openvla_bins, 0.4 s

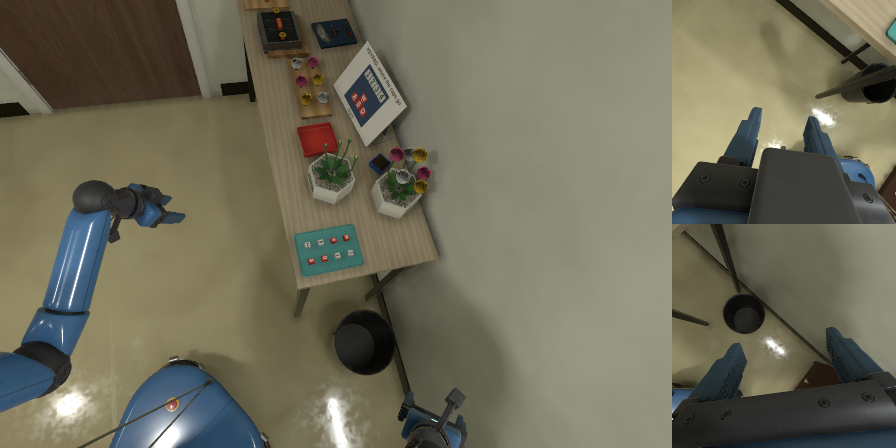R 202 389 769, 30 10 95, 89 32 -31, 94. L -418 -38 945, 24 5 97, 66 73 -20, 52. Base. Camera 1856, 14 -37 -92

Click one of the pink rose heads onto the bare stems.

131 132 127 128 130 129 255 128 128 129 130 130 127 141 128 128 128
